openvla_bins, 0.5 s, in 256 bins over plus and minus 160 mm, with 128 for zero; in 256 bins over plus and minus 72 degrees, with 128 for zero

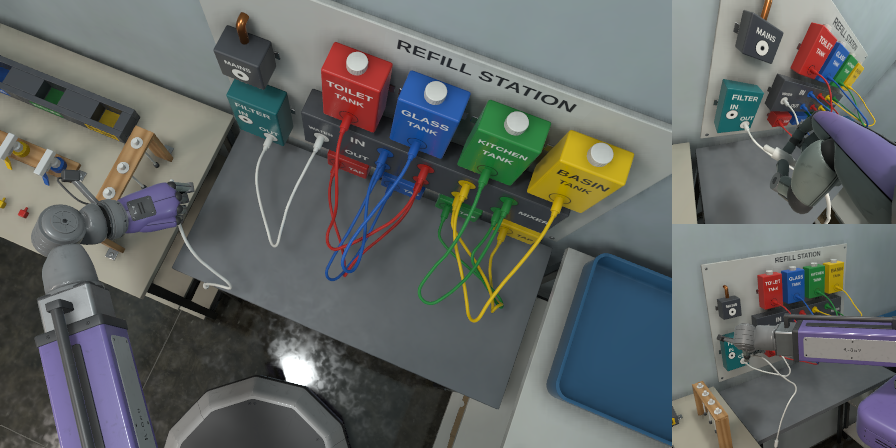R -293 -50 1029, 14 -6 99, 94 -32 -15, 0, tips 18 36 104, 19 59 103, 7 33 70, -8 28 64, -17 30 56. Base. Camera 2017, -1 -25 -97

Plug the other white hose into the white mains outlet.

140 91 50 130 156 156 2 128 128 128 128 128 128 128 128 128 128 128 128 128 128 128 128 128 128
